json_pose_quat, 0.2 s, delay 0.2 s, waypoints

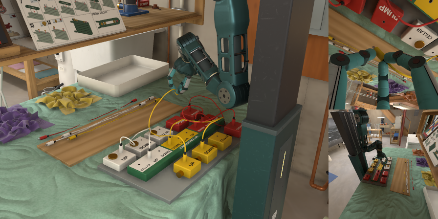R 324 -117 989, 36 1 -93, 0 100 1, 13, tips 0 -23 152, 9 5 150, -9 5 150. Base. Camera -465 1075 1549, 53 -74 -42, -81 -59 2
{"arm": {"position": [0.324, -0.117, 0.989], "rotation": [0.184, 0.002, 0.983, 0.007], "gripper": 0.013, "thumb": [0.000, -0.023, 0.152], "index": [0.009, 0.005, 0.150], "middle": [-0.009, 0.005, 0.150]}, "base": [0.000, 0.000, 0.000]}

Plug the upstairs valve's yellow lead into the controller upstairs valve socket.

{"arm": {"position": [0.259, -0.100, 0.953], "rotation": [0.131, 0.121, 0.967, 0.183], "gripper": 0.000, "thumb": [0.000, -0.024, 0.152], "index": [-0.003, -0.001, 0.143], "middle": [0.004, -0.001, 0.142]}, "base": [-0.001, 0.000, 0.000]}
